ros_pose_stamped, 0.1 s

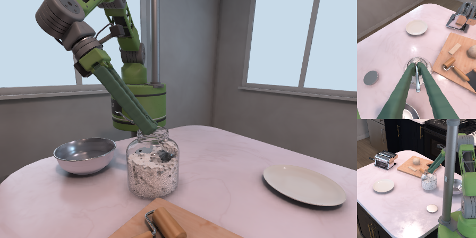R 385 661 175, -48 35 -81, 59 81 0, 6. Camera 643 1084 324, -63 -73 -26, -76 65 2
pose: {position: {x: 0.3852, y: 0.6610, z: 0.1751}, orientation: {x: -0.296, y: -0.903, z: -0.099, w: 0.296}}
gripper: {position: 0.0056}

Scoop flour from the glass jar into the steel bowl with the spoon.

pose: {position: {x: 0.3915, y: 0.6563, z: 0.1821}, orientation: {x: -0.296, y: -0.903, z: -0.098, w: 0.296}}
gripper: {position: 0.0002}
